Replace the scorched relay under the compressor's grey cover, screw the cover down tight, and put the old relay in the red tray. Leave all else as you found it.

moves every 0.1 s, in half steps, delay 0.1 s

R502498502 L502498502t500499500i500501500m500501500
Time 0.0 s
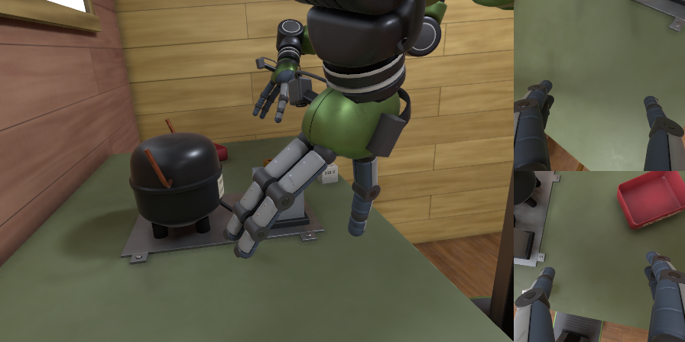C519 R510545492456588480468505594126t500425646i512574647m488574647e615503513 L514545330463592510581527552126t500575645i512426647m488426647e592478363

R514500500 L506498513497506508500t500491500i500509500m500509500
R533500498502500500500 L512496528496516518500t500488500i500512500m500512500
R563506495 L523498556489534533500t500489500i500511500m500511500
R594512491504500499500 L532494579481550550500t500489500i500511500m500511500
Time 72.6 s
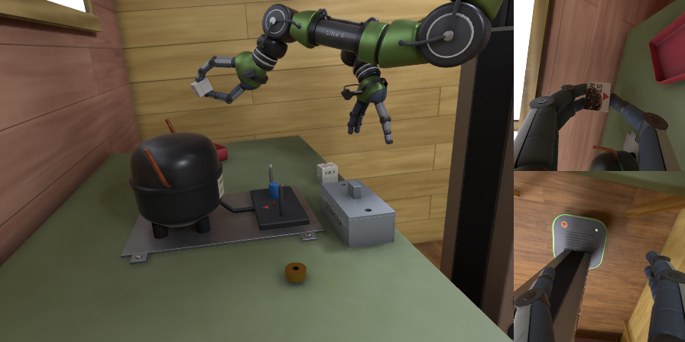C519 R579563494500600500463500593126t500425646i512574647m488574647e656486516 L472521479404526513528593523025t500519644i512477646m488477646e590503416

L461472581584430461500
L461472579584430459500
L459470581583430457500
L457470581581430455500
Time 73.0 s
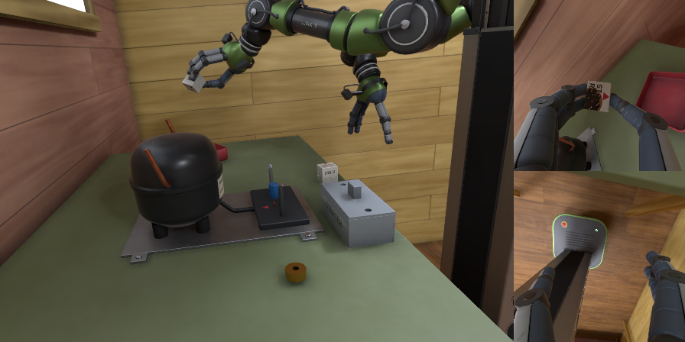C519 R579563494500600500463500593126t500425646i512574647m488574647e656486516 L465518491410543493526566571025t500519644i512477646m488477646e578497427

L456468583579430452500
L457470579573434451500
L462472571567440453500
L468476556554452461500
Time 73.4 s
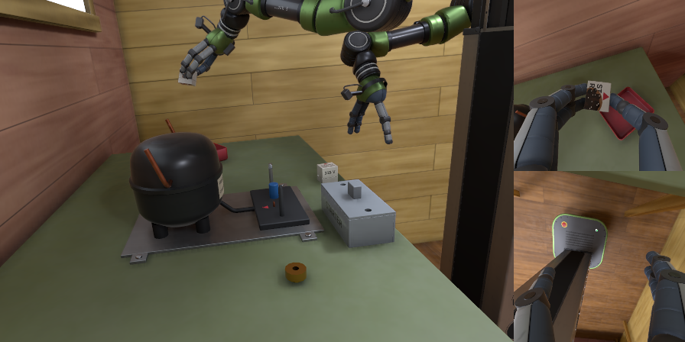C519 R579563494500600500463500593126t500425646i512574647m488574647e656486516 L458514504428568486506527596025t500519644i512477646m488477646e565486439

L478480539540464471500
L489486523526478483500
L497492510
hold
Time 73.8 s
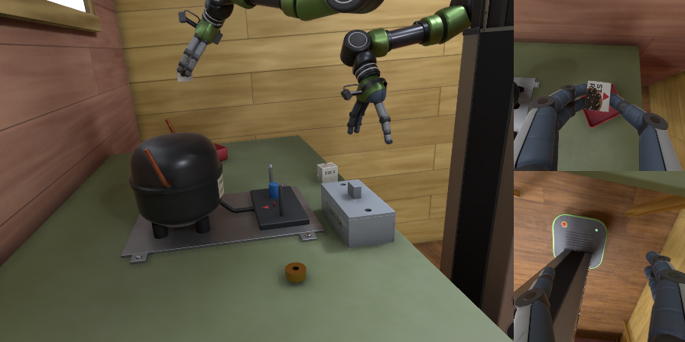C519 R579563494500600500463500593126t500425646i512574647m488574647e656486517 L455512510443581489490506599025t500519644i512477646m488477646e556477445

hold
hold
hold
R502506498e500508500 L502506498e498506500
R502518498e500518500 L502516498e500518500
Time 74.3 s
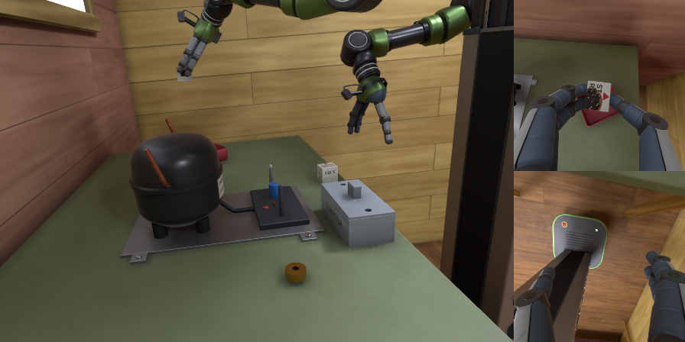C519 R579563494500600500463500593126t500425646i512574647m488574647e656486516 L455512511443582490489504599025t500519644i512477646m488477646e556476445

R502534498e500534500 L503532496e500534500
R502548498e500548500 L503546496e500546500
R502562498e498556500 L502562498e500556500
R502566498e498560500 L502566498e500560500
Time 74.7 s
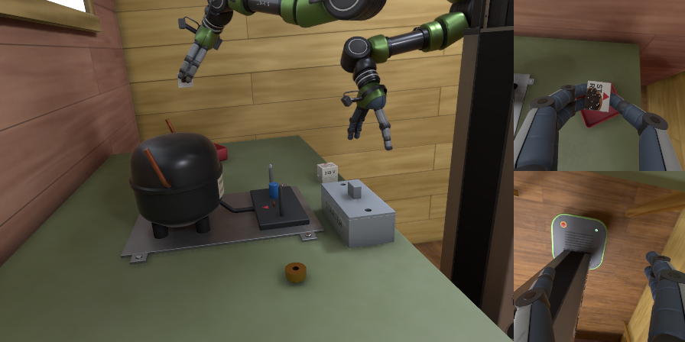C519 R579569494500600500463500593126t500425646i512574647m488574647e655490516 L455517511443582490489504599025t500519644i512477646m488477646e556480445

R502568498e498562500 L502566498e500560500
R502564498e498560500 L504562499e500560500
R502558498e500558500 L504556499e500558500
R502556498e500558500 L504554499e500558500
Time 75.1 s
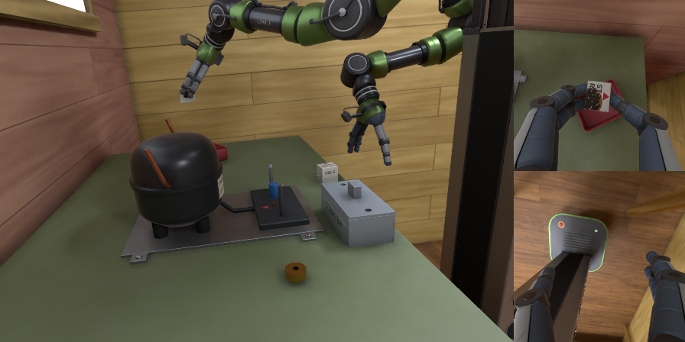C519 R579579494500600500463500593126t500425646i512574647m488574647e655499516 L455528511443582490489504599025t500519644i512477646m488477646e556489445

R502556498e500558500 L502554498e498558500
R502556498e500560500 L502556498e498558500
R502556498e500560500 L500554498e498558500
R502556498e500560500 L502556498e498558500
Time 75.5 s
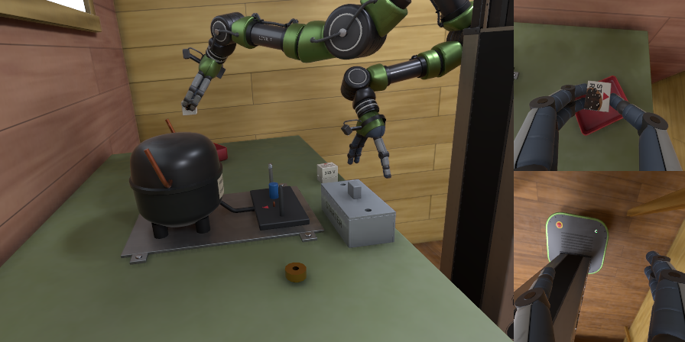C519 R579588494500600500463500593126t500425646i512574647m488574647e655508516 L455537511443582490489504599025t500519644i512477646m488477646e556498445

R502556498e500560500 L503554496e500558500
R502558498e500558500 L503558496e500558500
R502556498e500558500 L502556498e500558500
R502552498e500558500 L502550498e498556500
